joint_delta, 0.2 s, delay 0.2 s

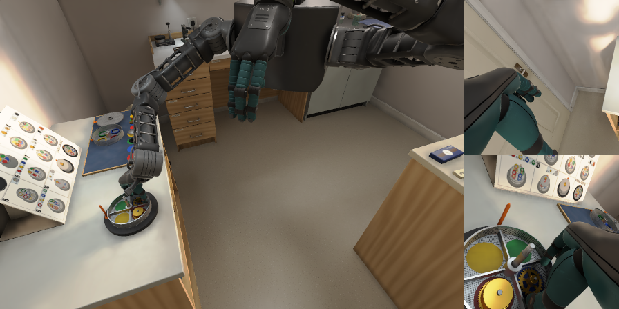R joints 56 36 -70 81 36 -111 131, 566 -314 905, 0 -1 -100, -6 -100 1, 30, tips 15 16 124, 15 78 125, 7 44 74, -10 40 66. L joints 113 34 -78 102 79 -96 66, 519 81 1338, 0 0 -100, -100 0 0, 96, tips 15 12 123, 21 -106 124, 4 -106 125, -13 -107 122. Torso joints 415. Base. Camera 872 220 1537, -66 -34 -67, -42 91 -4

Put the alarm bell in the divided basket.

R514604501630552464514500t501499500i500499500m500500500r500500500 L500501500501500500501500 B500500500
